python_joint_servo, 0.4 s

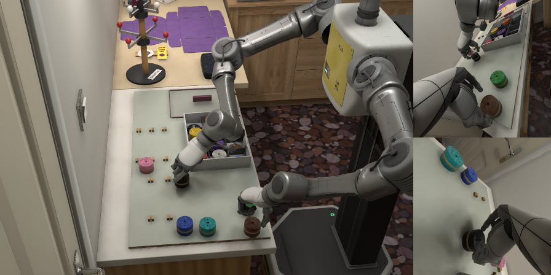R joints 69 15 -91 89 22 -67 54, 646 121 55, 31 -31 -90, 70 72 -1, 34, tips 13 15 134, 16 83 136, 7 47 80, -11 43 71. L joints 45 95 -92 131 27 -14 42, 443 355 76, 0 0 -100, -72 70 0, 39, tips 12 -12 134, 16 -89 136, 7 -47 80, -11 -43 71. Torso joints 780. Base. Camera 698 1384 1217, -8 -78 -62, -99 10 0
right.servo_j([1.201, 0.262, -1.589, 1.545, 0.378, -1.175, 0.936])
right.gripper.move(0.034)
right.move_thumb(0.013, 0.015, 0.134)
right.move_index(0.016, 0.083, 0.136)
right.move_middle(0.007, 0.047, 0.080)
right.move_ring(-0.011, 0.043, 0.071)
left.servo_j([0.787, 1.663, -1.613, 2.279, 0.464, -0.247, 0.742])
left.gripper.move(0.039)
left.move_thumb(0.012, -0.012, 0.134)
left.move_index(0.016, -0.089, 0.136)
left.move_middle(0.007, -0.047, 0.080)
left.move_ring(-0.011, -0.043, 0.071)
torso.move(0.780)
base.move(0.000, 0.000, 0.000)

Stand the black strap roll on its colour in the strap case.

right.servo_j([1.196, 0.261, -1.590, 1.541, 0.372, -1.171, 0.937])
right.gripper.move(0.031)
right.move_index(0.017, 0.079, 0.136)
right.move_ring(-0.011, 0.044, 0.071)
